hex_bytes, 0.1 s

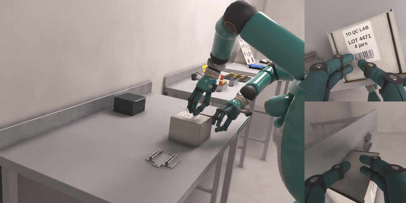R 301 421 1197, -63 47 -62, -33 -88 -33, 16, tips 0 -17 145, 12 16 146, -12 16 146. L 205 368 1194, -27 96 -1, 74 21 64, 7, tips 0 13 146, 12 -11 146, -12 -11 147. Base. Camera 1355, 3 28 96, 100 -9 0

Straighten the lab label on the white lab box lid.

7CC7CB72D8008008009C18007CC8008008348008008348007EA7347B7800800800ABF80082A7F98007B98008007BA800800800800
